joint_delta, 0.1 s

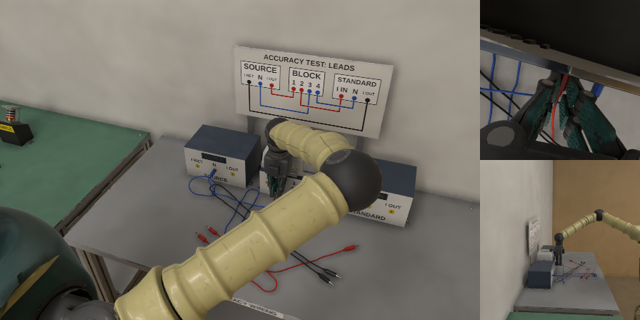R joints 118 40 47 94 -68 -67 38, 803 -269 67, -1 0 -100, 5 -100 0, 11. Torso joints 642. Base. Camera -143 -604 975, 71 35 -61, 42 -91 -4

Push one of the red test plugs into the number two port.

R494496506485500501492489 T499 B500500500
